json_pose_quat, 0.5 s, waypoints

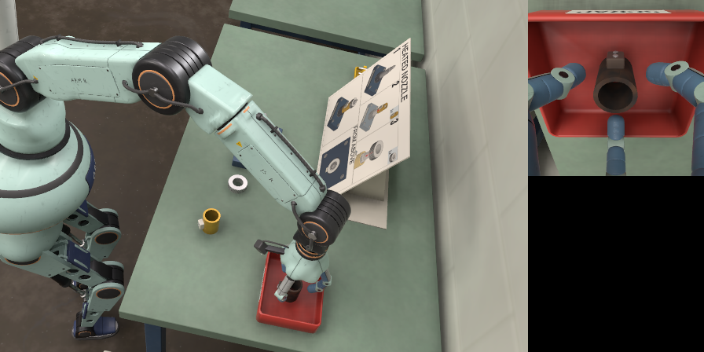R 463 -435 54, -1 0 -100, 80 60 -1, 60, tips 0 -38 147, 33 19 147, -33 19 147. Base. Camera 140 -859 1018, 27 57 -78, 96 -24 15
{"arm": {"position": [0.463, -0.435, 0.054], "rotation": [0.005, -0.445, -0.895, 0.003], "gripper": 0.060, "thumb": [0.000, -0.038, 0.147], "index": [0.033, 0.019, 0.147], "middle": [-0.033, 0.019, 0.147]}, "base": [0.000, 0.000, 0.000]}

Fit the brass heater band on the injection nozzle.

{"arm": {"position": [0.432, -0.390, 0.117], "rotation": [0.003, -0.387, -0.922, 0.000], "gripper": 0.062, "thumb": [0.000, -0.039, 0.147], "index": [0.034, 0.020, 0.147], "middle": [-0.034, 0.020, 0.147]}}
